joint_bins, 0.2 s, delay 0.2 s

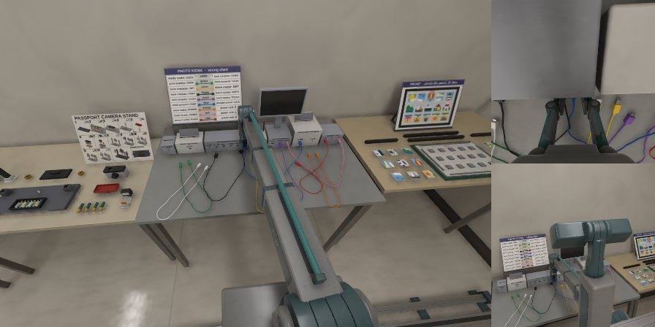R joints -6 88 169 200 0 -86 6, 884 85 905, 4 0 -100, 0 -100 0, 26. Torso joints 669. Base. Camera 34 162 1659, 68 -7 -73, -10 -100 0

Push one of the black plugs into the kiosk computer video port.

125 131 124 124 128 125 125 94 128 128 128 128
